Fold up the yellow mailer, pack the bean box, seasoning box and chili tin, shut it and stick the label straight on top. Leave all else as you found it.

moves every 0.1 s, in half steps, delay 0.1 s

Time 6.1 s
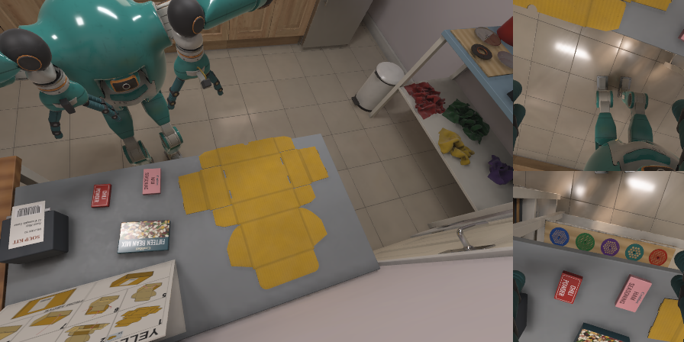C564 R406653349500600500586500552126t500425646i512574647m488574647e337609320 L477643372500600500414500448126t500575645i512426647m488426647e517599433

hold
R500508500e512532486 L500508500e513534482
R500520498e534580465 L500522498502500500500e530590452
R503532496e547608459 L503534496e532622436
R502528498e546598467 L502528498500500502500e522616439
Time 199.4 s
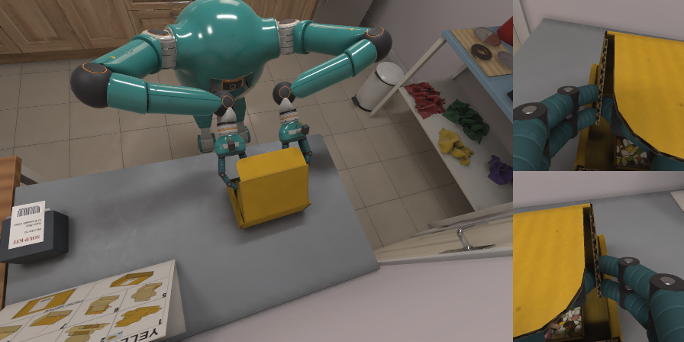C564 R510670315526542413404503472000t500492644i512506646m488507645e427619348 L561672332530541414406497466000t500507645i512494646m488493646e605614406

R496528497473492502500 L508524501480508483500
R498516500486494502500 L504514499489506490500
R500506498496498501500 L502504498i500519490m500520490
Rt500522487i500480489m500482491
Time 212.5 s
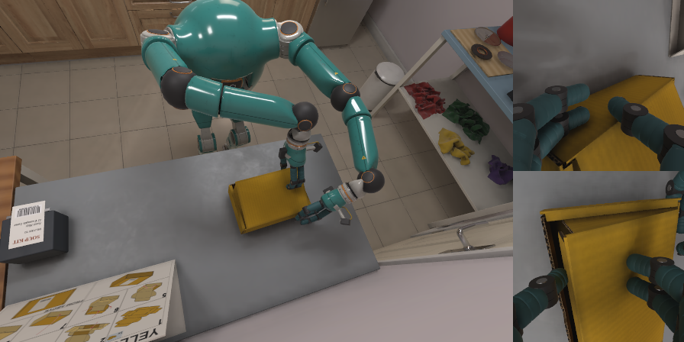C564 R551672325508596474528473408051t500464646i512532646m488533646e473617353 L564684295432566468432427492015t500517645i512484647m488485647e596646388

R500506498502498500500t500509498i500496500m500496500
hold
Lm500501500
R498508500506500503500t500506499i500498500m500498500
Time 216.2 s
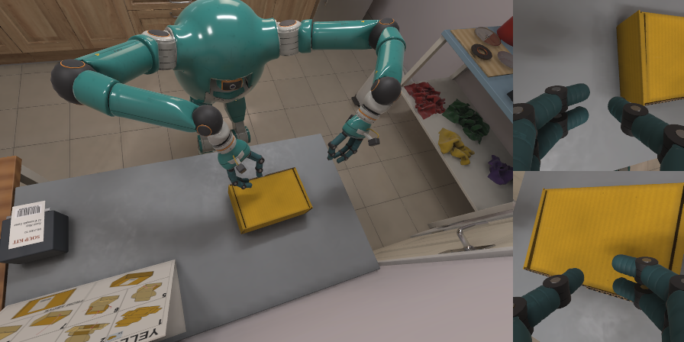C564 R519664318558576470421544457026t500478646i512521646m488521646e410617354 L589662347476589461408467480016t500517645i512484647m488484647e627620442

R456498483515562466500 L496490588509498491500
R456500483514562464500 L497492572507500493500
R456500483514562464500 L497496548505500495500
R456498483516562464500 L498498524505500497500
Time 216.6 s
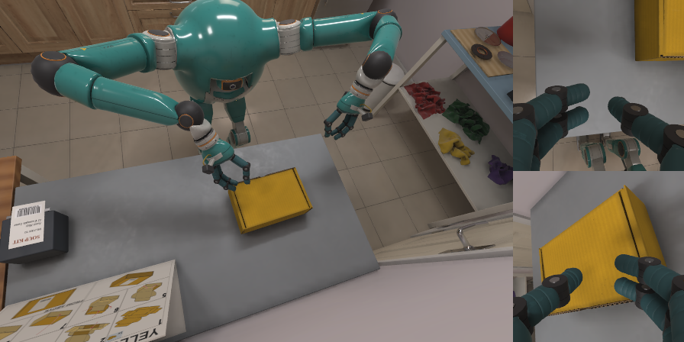C564 R508663314558563448429570505027t500477646i512522646m488522647e401620358 L588661366483592465406474477016t500517645i512484647m488484647e629621452

R456498481516562464500 L499498508
R458498481513562466500e489504504
R462498484513558468500
R470496487510546473500
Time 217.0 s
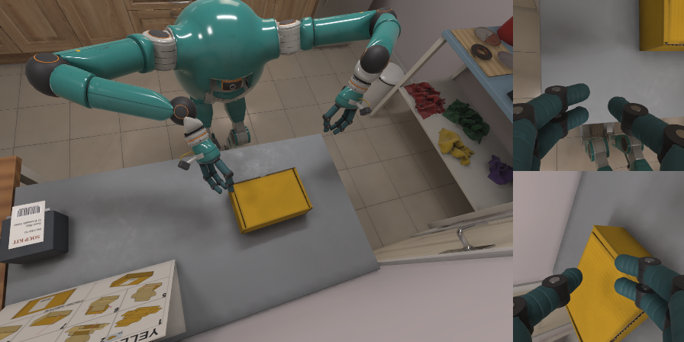C564 R499662309546556431460583540027t500477646i512522646m488522647e398622359 L588660367484593466406475477016t500517645i512484647m488484647e629621452

R479500491507530483500 L500502500
R489500494504516490500
hold
R500500500500502500500
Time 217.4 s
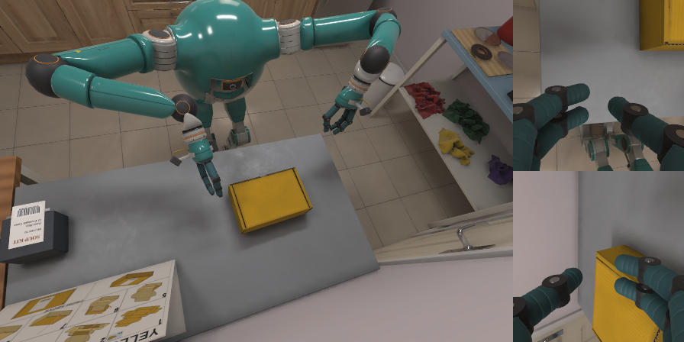C564 R495662308540554426474584548027t500477646i512522646m488522647e398623359 L588660367484593467406475477016t500517645i512484647m488484647e629621452

R500500500
hold
B500499498
B501495492
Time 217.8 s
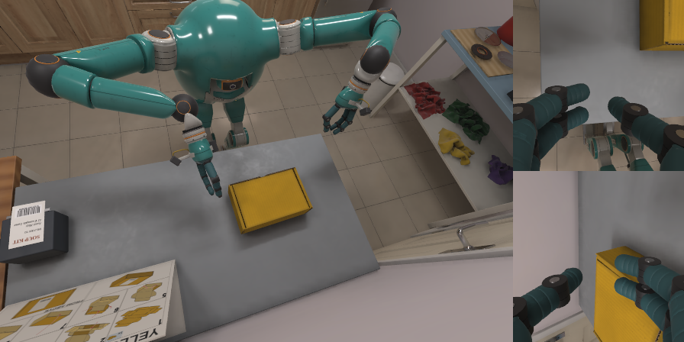C564 R495662308539554426474584548027t500477646i512522646m488522647e397623359 L588661367484593467406475477016t500517645i512484647m488484647e628621452

B503489484
B505483476
B505478468
B506474461
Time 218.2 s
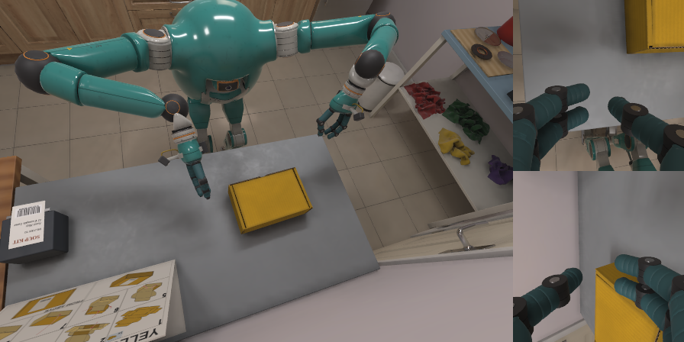C564 R482662305535554424477584549027t500477646i512522646m488522647e385623362 L578661358482593468405475482016t500517645i512484647m488484647e621621439

B507471456
B507468452
B508466449
B508465447
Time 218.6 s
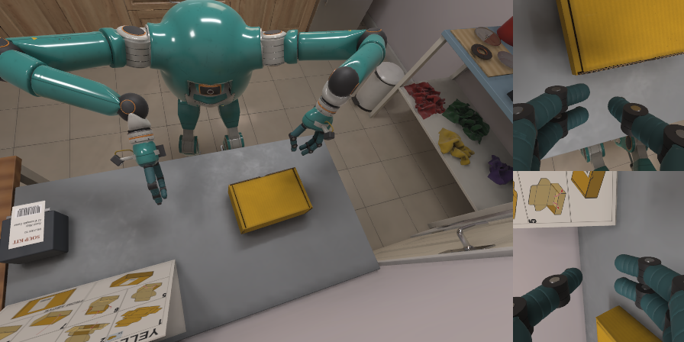C564 R448662301524554420484584552027t500477646i512522646m488522647e359623372 L550661340477593471403475496016t500517645i512484647m488484647e604621413

B508465447
B507465448
B507467451
B507469454
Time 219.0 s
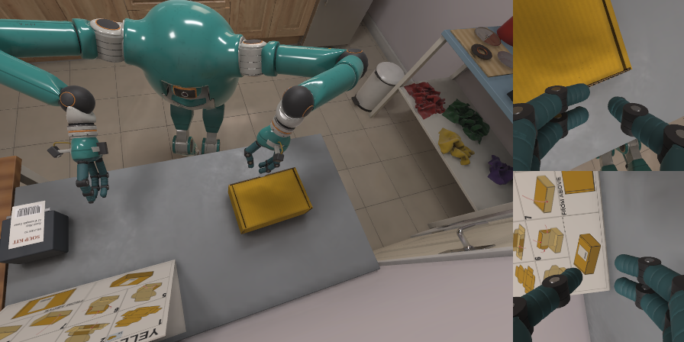C564 R404662303509554417494584554027t500477646i512522646m488522647e332623386 L512660323473593475404475513016t500517645i512484647m488484647e581621387

B507473459
B506477465
B504482472
B503487480
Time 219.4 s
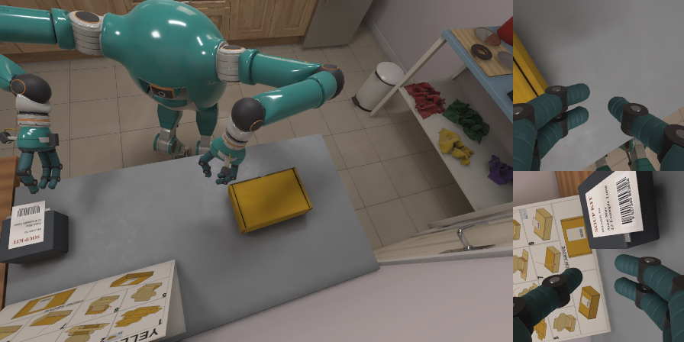C564 R379662307501554416499584554027t500477646i512522646m488522647e315623399 L489661317470593478406475523016t500517645i512484647m488484647e563621372

B502492489
hold
hold
hold
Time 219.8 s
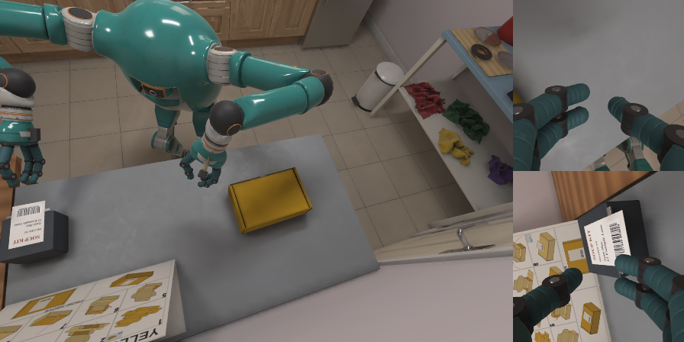C564 R373662309498554416501584554027t500477646i512522646m488522647e312623401 L482660315470593479407475526016t500517645i512484647m488484647e559621370

hold
hold
hold
hold
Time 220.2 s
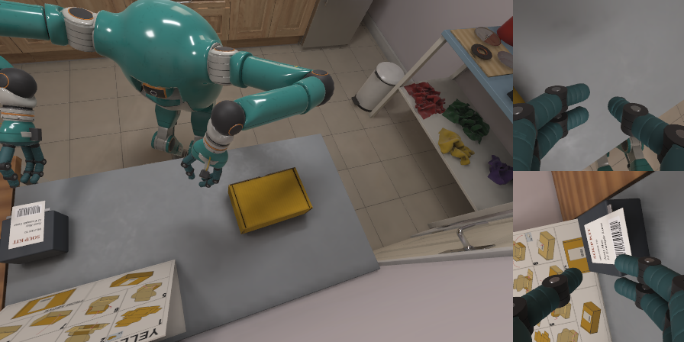C564 R373662309498554416501584554027t500477646i512522646m488522647e313623401 L482660316469593479407475526016t500517645i512484647m488484647e560621370

R492506501500492500500
R482516501502484500500
R467528503502474500500
R459534506502464498500
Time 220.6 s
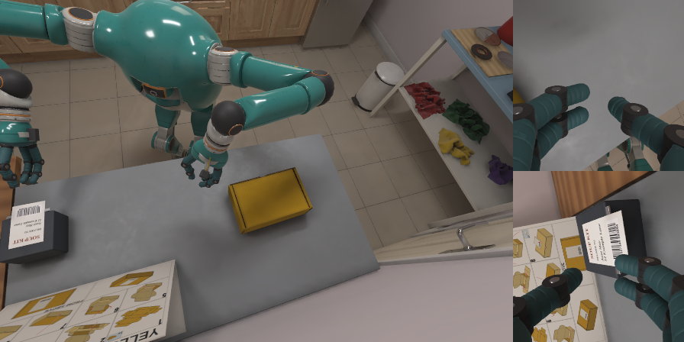C564 R370665309505555417496583555027t500477646i512522646m488522647e309625408 L482660316469593479407475526016t500517645i512484647m488484647e560621370

R465528505502468498500
R475516502500480500500
R490508500500490500500
hold
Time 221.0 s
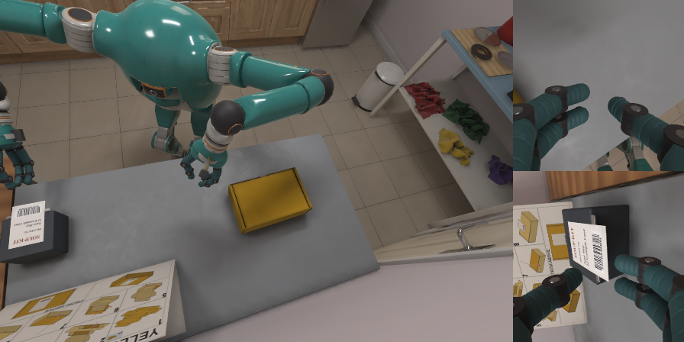C564 R364670310522556420485583554027t500477646i512522646m488522647e306628416 L482660316469593479407475526016t500517645i512484647m488484647e560621370

hold
hold
R501508496496500499500
R504520490490500498500
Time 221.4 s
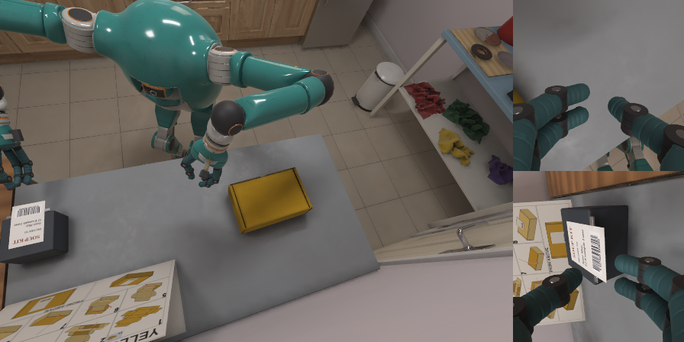C564 R364670310522555420485583553027t500477646i512522646m488522647e306628416 L482660316469593479407475526016t500517645i512484647m488484647e560621370

R507534483483498495500
R510542477479498495500
R510536473483498495500
R511524471488498496500
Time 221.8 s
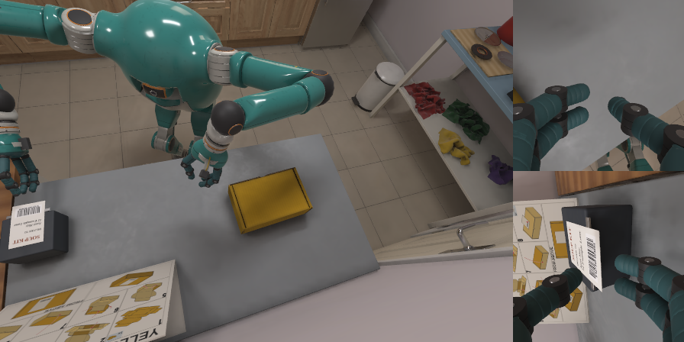C564 R366678304525543413488590541027t500477646i512522646m488522647e305634412 L482660316470593479407475526016t500517645i512484647m488484647e560621370

R509512469
R507504469498500500500
R506500475
R504500484
